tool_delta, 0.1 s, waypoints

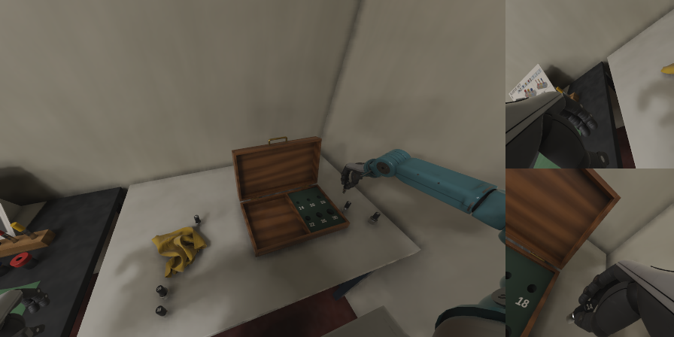R 397 506 500, 0 100 0, -4 0 100, 11, tips 16 33 124, 24 59 125, 6 59 125. L -479 495 75, -6 100 7, 64 9 -77, 36, tips 15 -22 124, 24 -72 125, 6 -72 125. Base. Camera 1440, 0 64 77, 100 0 0

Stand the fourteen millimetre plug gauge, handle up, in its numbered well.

R618497500501500482489t500508498i499495499m500495498 L500500500500500500501t500500500i500500500m500500500 B500500500
